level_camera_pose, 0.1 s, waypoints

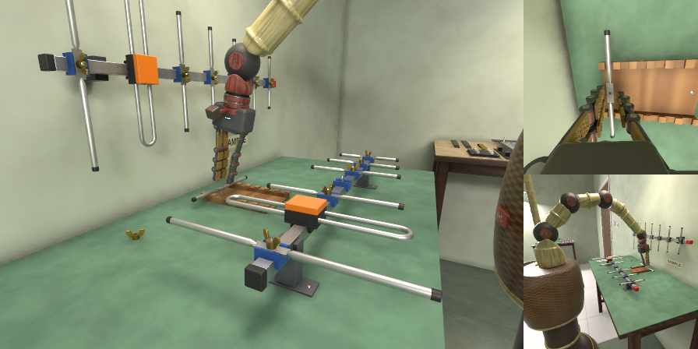R -96 188 719, -19 98 10, 85 22 -49, 22. Base. Camera 246, 0 26 97, 100 0 0
R476547430481598510585522451022 B500500500

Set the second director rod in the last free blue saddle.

R476550430481598510585521451022 B501501500
